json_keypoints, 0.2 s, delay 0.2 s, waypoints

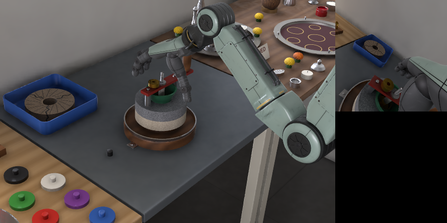R 252 -520 142, 5 -3 -100, 33 -94 4, 115, tips 20 -31 137, 27 143 137, 5 144 138, -16 145 133. Base. Camera 871 519 854, -44 -71 -55, -86 50 4
{"arm": {"points": [245.7, -516.8, 261.4, 229.6, -456.2, 138.8, 273.8, -583.9, 144.5], "thumb": [19.8, -31.4, 136.7], "index": [27.3, 143.4, 137.0], "middle": [5.3, 143.6, 137.6], "ring": [-16.0, 144.6, 133.3]}, "base": [0.0, 0.0, 0.000]}

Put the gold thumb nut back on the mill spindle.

{"arm": {"points": [246.3, -516.9, 281.3, 229.5, -456.3, 158.8, 273.9, -583.9, 164.2], "thumb": [19.6, -31.3, 137.2], "index": [26.9, 144.0, 137.1], "middle": [5.3, 143.4, 137.6], "ring": [-16.0, 144.7, 133.3]}, "base": [0.1, 0.0, 0.000]}
